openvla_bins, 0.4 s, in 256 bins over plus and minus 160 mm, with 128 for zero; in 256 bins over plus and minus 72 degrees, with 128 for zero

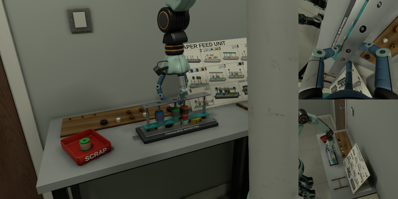R 93 -6 715, 8 93 35, -33 -30 89, 54, tips 0 -26 147, 34 21 146, -33 22 147. Base. Camera 357, -7 -94 -34

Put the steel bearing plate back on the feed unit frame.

129 132 129 128 128 128 71 128 128 128 128 128 128 128 128 128 128 128 128
